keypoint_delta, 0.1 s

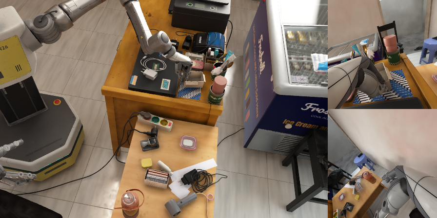R -382 854 414, 61 58 54, 38 38 -84, 104, tips 9 -10 133, 25 112 135, 7 113 135, -11 113 131. L 177 1032 963, 14 94 -31, -99 11 -11, 0, tips 17 -42 134, 18 -56 136, 7 -49 68, -11 -47 60. Camera 1212, 6 80 60, 100 -7 0

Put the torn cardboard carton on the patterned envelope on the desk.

R500500500500500501500500501 L502513500498501501498502501t503487495i501510497m500500500r500500500
